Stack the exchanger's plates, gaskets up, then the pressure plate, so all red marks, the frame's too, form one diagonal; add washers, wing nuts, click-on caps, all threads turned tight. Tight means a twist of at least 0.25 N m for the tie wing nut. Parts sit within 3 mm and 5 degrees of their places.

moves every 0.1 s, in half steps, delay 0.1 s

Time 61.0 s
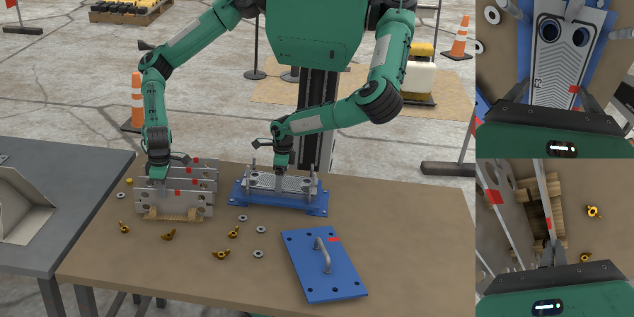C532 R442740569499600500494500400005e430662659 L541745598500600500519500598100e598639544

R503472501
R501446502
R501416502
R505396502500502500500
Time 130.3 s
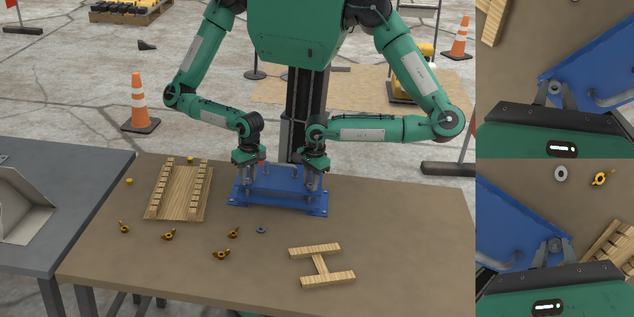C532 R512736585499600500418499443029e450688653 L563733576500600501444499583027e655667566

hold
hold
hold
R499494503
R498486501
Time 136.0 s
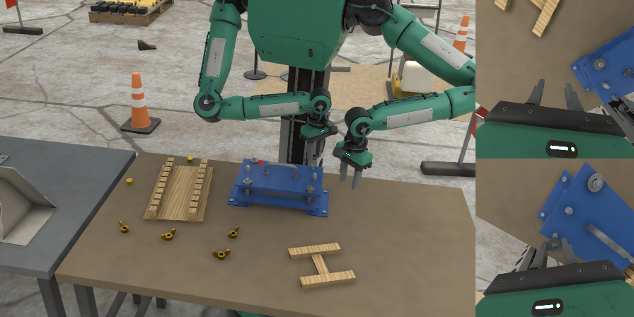C532 R570726609499600500418499443028e480683623 L590718559500600501443499582042e680642569

R498528501 L426510492500492500500e438548467
R497532499 L399518487500488500500
R496528502 L382524484500486500500
R499518503 L378528484498486501500
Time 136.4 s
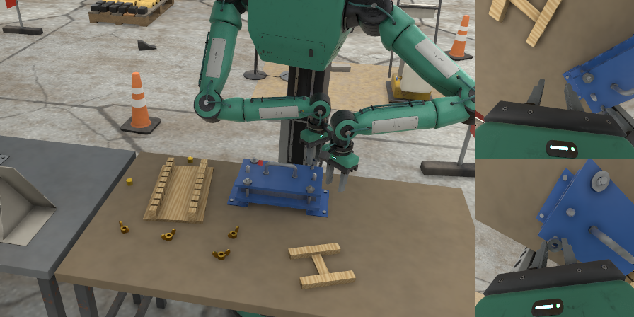C532 R570731609499600500418499443028e479684625 L576721557500600502439498579042e668651563

R500508504 L376530484498486501500
L379532485500486500500
L378534484500486500500
L378536484498486501500
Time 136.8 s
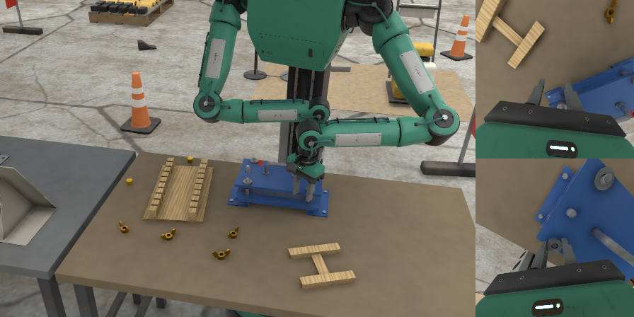C532 R570734609499600500418499443028e479685625 L551727553500600502431499572042e644665558

L381540485498486501500e379530496
L381542485498486501500e379524501
L384546483498486501500e378520508
L390552485498488501500
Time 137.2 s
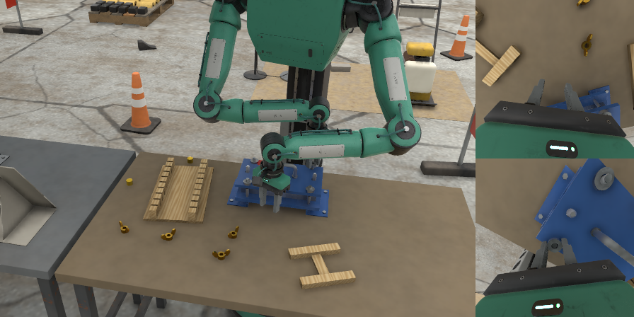C532 R570734609499600500418499443028e479685625 L525736549500600502424499565042e618672557

L402558488498488501500
L421560490498488501500
L455546494
L481528498499496503500
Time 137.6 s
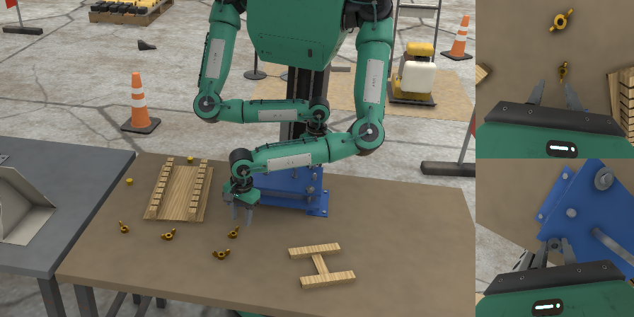C532 R570734609499600500418499443028e480685625 L504748546501600501418500558042e595676561

L500514500
hold
hold
hold
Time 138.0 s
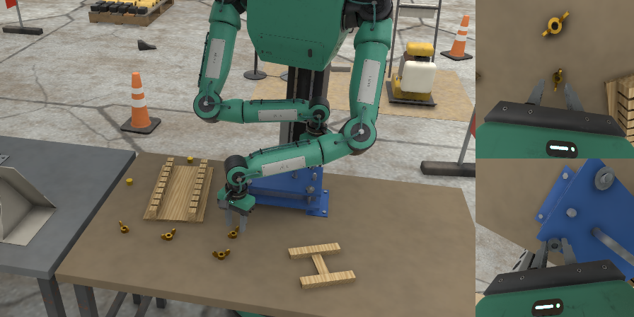C532 R570734609499600500418499443028e480685625 L502752546500600501417499556042e592677563

R499506503 L498490501
R501514502 L498482501500502500500
R501516502 L496488502
R501510502500500500514 L494506501500504500500
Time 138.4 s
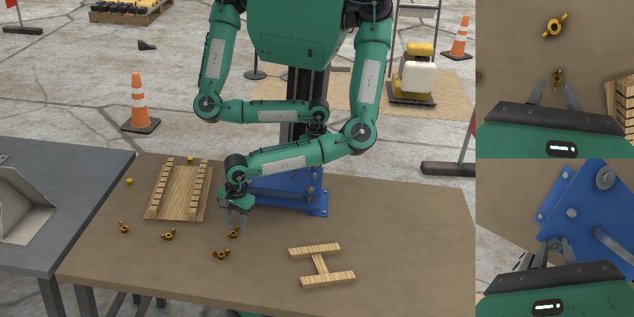C532 R570735609499600500418499443028e480685626 L502750546499600501418499557042e592676562

L494530501
L494546501499504498500
R499496503 L495548503
R499488503 L496536502500504500500
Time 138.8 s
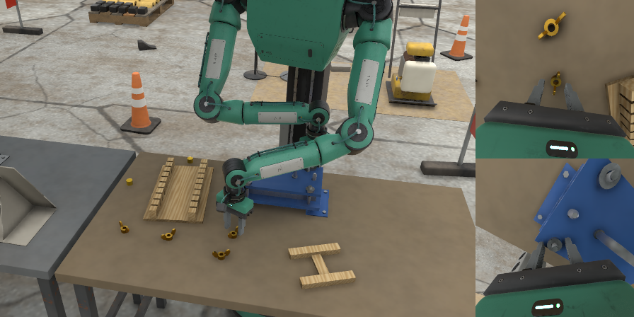C532 R570737609499600500418499443042e480685626 L500756546500600501419499559042e589677564

R492464502 L499520503
R479442503 L501506502498500501460
R441440505 L501502502498500501460
R402450508e404474507 L501502502500500500466
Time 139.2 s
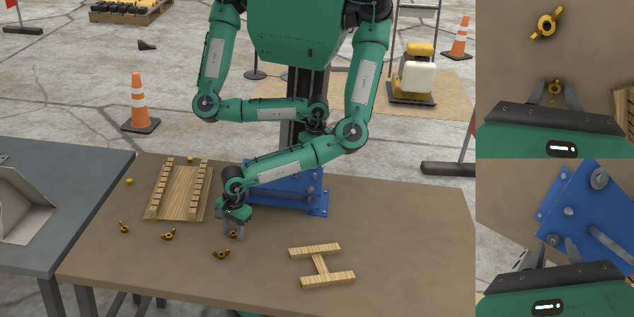C532 R568730609499600500418499443042e478684625 L500760546500600501420499560034e587678566

R375462507e381468520
R370470509e376464533 L501500502
R373478510e380462545 L501488502
R374480508500500500500e378454552 L503470503
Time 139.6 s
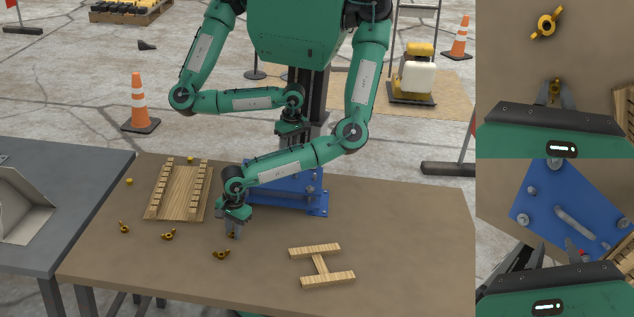C532 R545722610499600500418499443042e456678629 L500760546500600501420499560023e587678566

R374484509 L508436507e523484474
R373486510 L519408518500498500500
R374488509 L543404540500496500500
R374490508 L569416563502494499500
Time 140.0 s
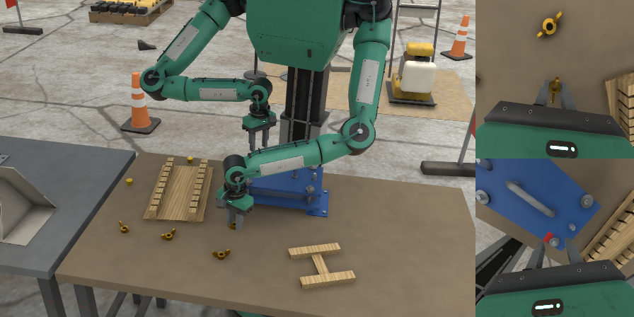C532 R518718611500600500418500443042e431668642 L501749547500600500420499560023e593676562

R374492509 L584428576502490499500
R376494509 L587436579502488499500
R380500507e438428586 L588442581500488500500e579504505
R384504505 L589446582499486498500e579500508
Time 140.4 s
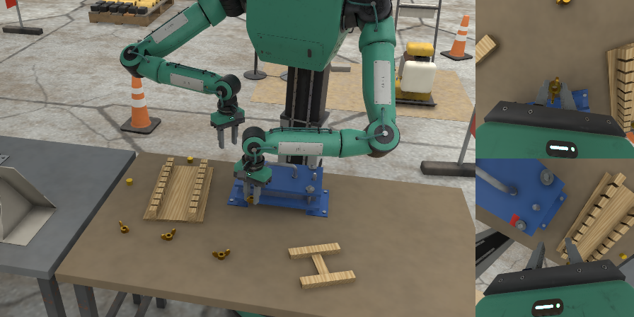C532 R491717613500600500418500443042e413654661 L516734561499600501416499554023e611677561

R417506505 L589450582501486497500
R452508505 L591456583502486499500
R478506501 L594458584502488499500
L597462585502488499500
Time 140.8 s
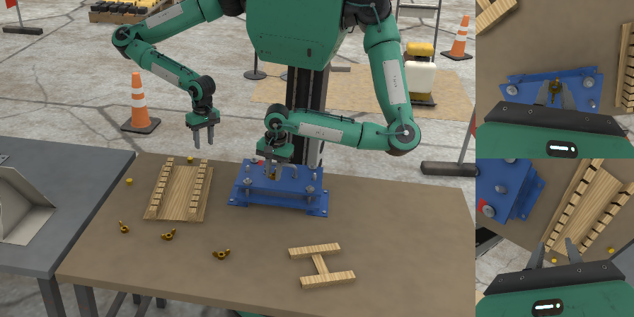C532 R473718614500600500418500443042e405644674 L534723578499600500411499546023e627678564

L595470586502486499500
L595478586500486500500e572500533
L596492588499488498500e577496537
L592510585499488498500e577494544
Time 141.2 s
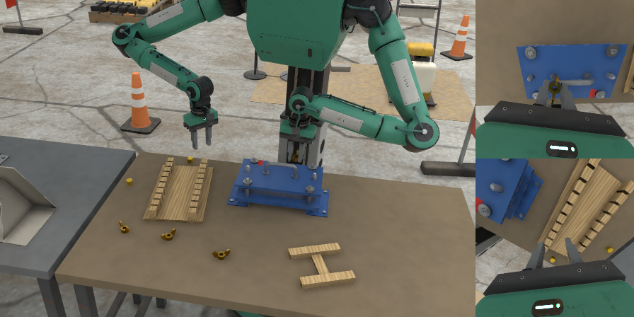C532 R472719614500600501418500443042e405644675 L554717595499600501407499537023e643679571

L570532567502488499500
L547548544502490499500
L523540520
L508520507500498500500
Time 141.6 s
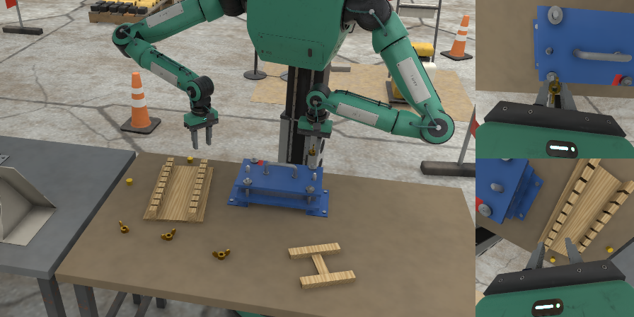C532 R472718614500600500418500443042e405644675 L569722609500600501404500530023e657678580

L501506502
hold
hold
hold
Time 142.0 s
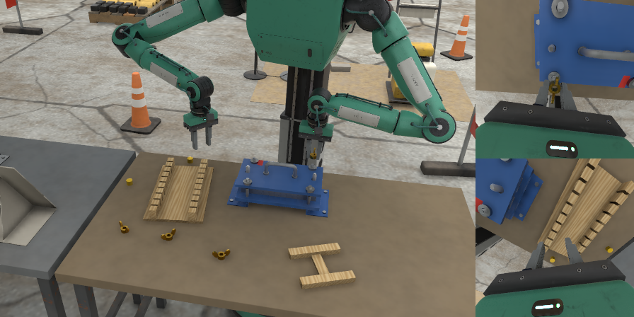C532 R472719614500600501418500443042e405644675 L570725610500600501404500529023e658678581

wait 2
R503500501 L502500499
R505500502
L503500501
hold
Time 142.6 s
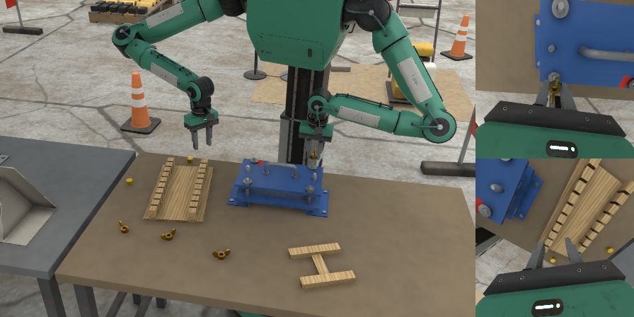C532 R472719614500600501418500443042e405644674 L570725610500600501404500529023e658678581

R501498502
R499498498500498500500 L501500502
R495500485500490500500 L501508502
R490502465500478500500 L501518502
R481512434498460501500 L503528501
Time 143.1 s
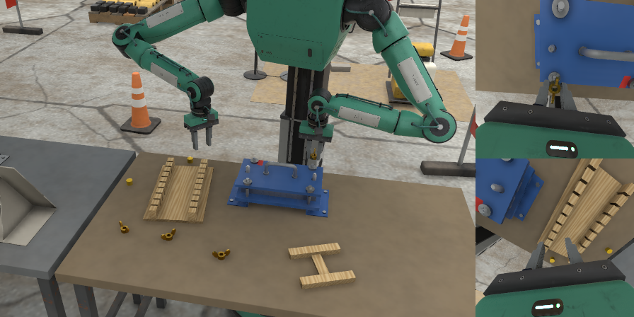C532 R472719613500600501419500441042e405644674 L570726610500600501404500529023e659678581

R471522408498442501500 L502532499
R465530391500432500500 L502528499
R464534384500428500500 L501518502
R462536385498426501500e524496414 L501508502
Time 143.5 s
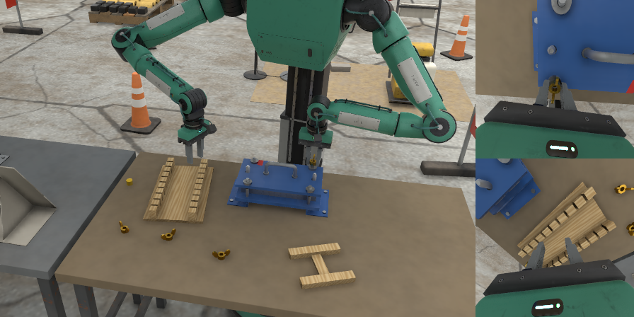C532 R466723595500600501447501415042e407644662 L570732610500600501404500529023e659678583

R463540387498426501500
R463542387498426501500
R465546391498426501500
R465552391498426501500
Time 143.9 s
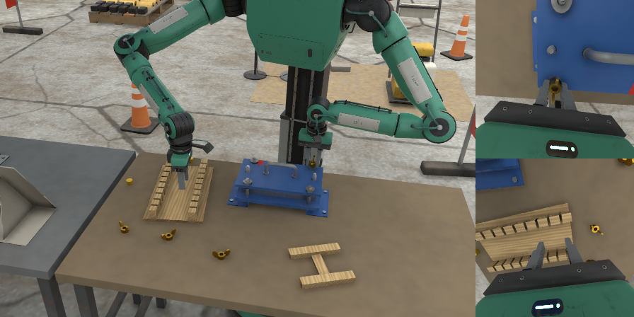C532 R458732571500600501497501400042e413644645 L570733610500600501404500529023e659678583

R467556394496426502500
R471562408496432502500
R477564427499440503500
R487552458499458503500
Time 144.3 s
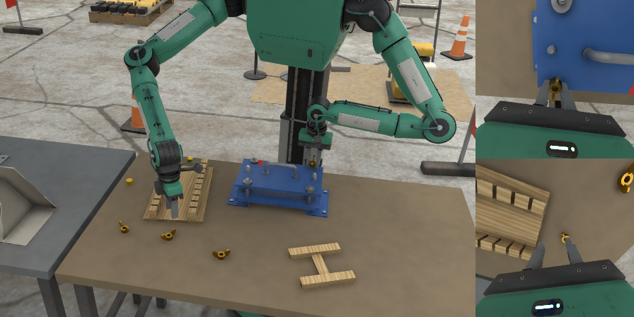C532 R451744548500600501548501412042e426648628 L570733610500600501404500529023e659678583

R494534483498474501500
R497516499498488501500
hold
hold
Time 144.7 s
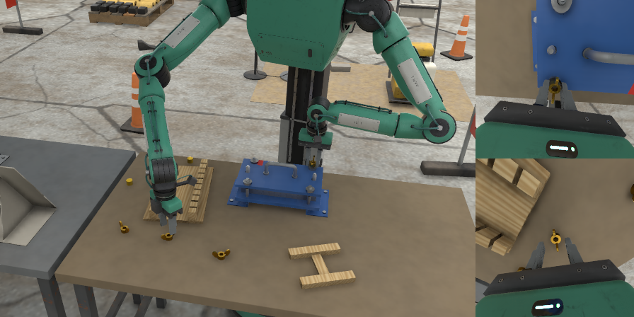C532 R449752542499600501566501425042e433652623 L570733610500600501404500529023e659678583

R501502502 L501504502500518500500
R502510499 L501504502498542501500e491488471
R501528497 L501504502498574501500
R501540497500498500500e534518482 L501504502500598500500
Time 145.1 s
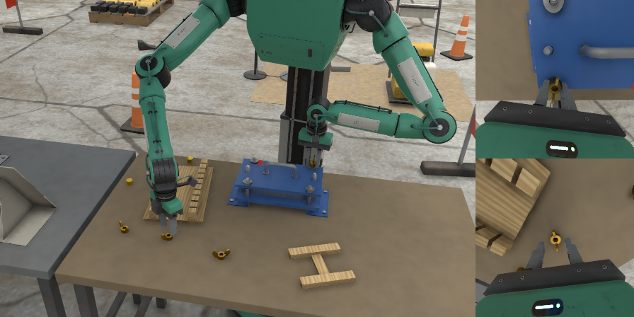C532 R449753542499600501566501425042e434653622 L570733610500600501409499542023e659677580

R502538499 L501504502500612500500
R500528500500498500460 L501504502500616500500
R501516502500500500460 L501504502499618498500e466468441
R501504502498500501460 L501504502499616498500
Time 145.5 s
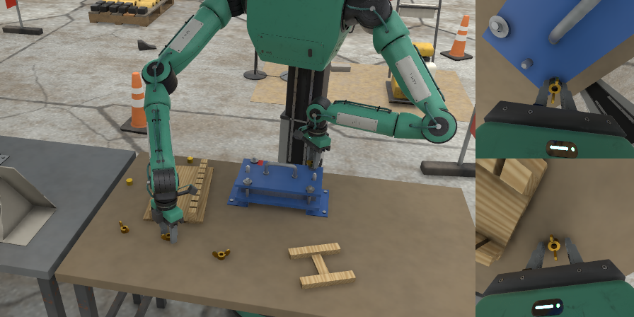C532 R449761541499600501567501426041e440657620 L570733610499600501462499592023e654672570

L501502502499602498500
L501500502500580500500
L501496502500548500500
R503498501 L501492502500522500500
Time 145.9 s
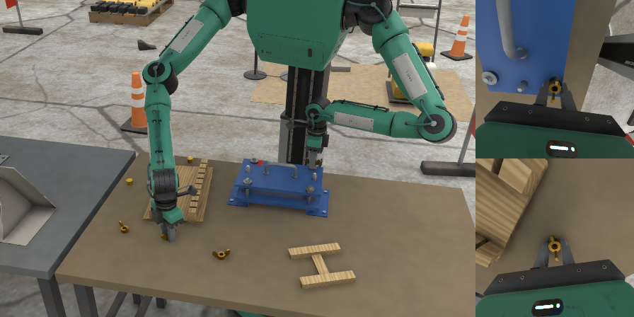C532 R449761541499600501567501425023e440657620 L570733610500600501532499595023e648666560

R501480502
R505456506
R524432520500502500500
R550426536
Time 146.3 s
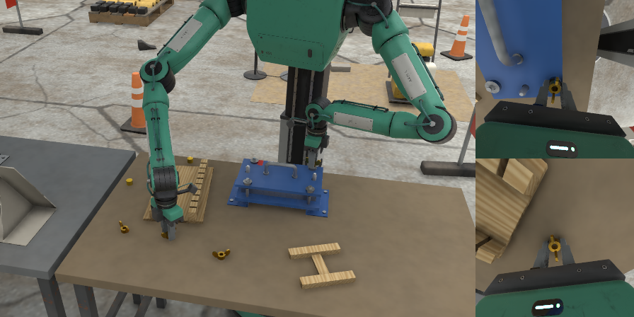C532 R449757541499600500567501425023e437655621 L570733610500600501541499591023e647665559

R573432554502504499500e456468525
R590444566502506499500e467476520
R602450572502508499500e477486517
R602454572501508497500e486492513
